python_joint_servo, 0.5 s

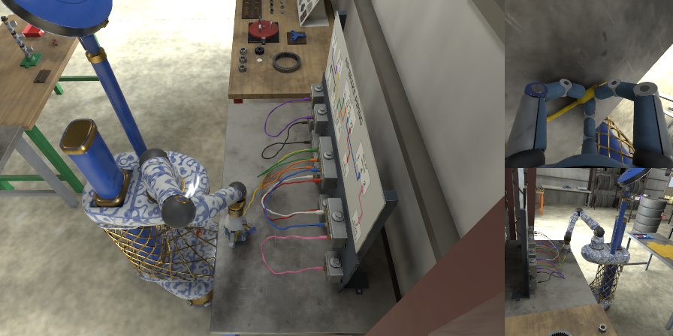R joints 66 65 58 135 80 -75 45, 345 -175 3, -7 -42 -90, -93 -31 22, 14, tips 0 -15 130, 15 9 127, -11 8 131. Torso joints 572. Base. Camera 475 -745 1305, -4 59 -81, 100 3 -3
arm.servo_j([1.147, 1.135, 1.017, 2.350, 1.392, -1.308, 0.794])
arm.gripper.move(0.014)
arm.move_thumb(0.000, -0.015, 0.130)
arm.move_index(0.015, 0.009, 0.127)
arm.move_middle(-0.011, 0.008, 0.131)
torso.move(0.572)
base.move(0.000, 0.000, 0.000)

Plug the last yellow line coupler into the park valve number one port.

arm.servo_j([0.824, 1.194, 0.856, 2.317, 1.351, -1.602, 1.025])
arm.gripper.move(0.000)
arm.move_thumb(0.000, -0.008, 0.128)
arm.move_index(0.010, 0.006, 0.128)
arm.move_middle(-0.001, -0.001, 0.125)
